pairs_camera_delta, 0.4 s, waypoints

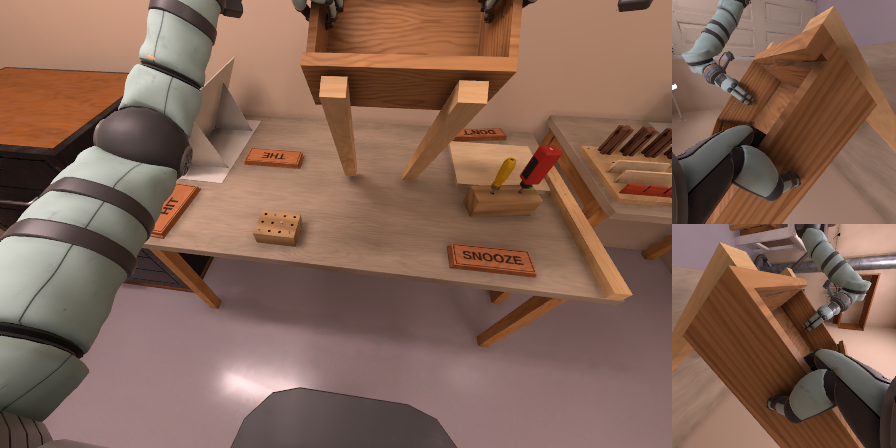R 255 -332 413, 12 -11 99, -99 -10 11, 7, tips 14 29 104, 19 49 106, 4 50 105. L -25 -357 462, 12 -10 99, -99 -12 11, 7, tips 13 -29 104, 18 -49 105, 4 -49 105. Base. Head 8 44. Camera 1369, -2 -62 -78

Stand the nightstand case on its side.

R: position x=-17 y=+155 z=-25 rotation rx=+16.7 ry=+1.6 rz=-1.3 grip=-7 thumb thumb_x=+4 thumb_y=+39 thumb_z=-25 index index_x=-3 index_y=-26 index_z=-14 middle middle_x=+0 middle_y=-15 middle_z=-8 | L: position x=-21 y=+147 z=-27 rotation rx=+16.9 ry=+1.8 rz=-1.2 grip=-7 thumb thumb_x=+3 thumb_y=-36 thumb_z=-22 index index_x=-2 index_y=+26 index_z=-15 middle middle_x=+1 middle_y=+12 middle_z=-6 | base forward=+0 left=+0 turn_left=+0.0
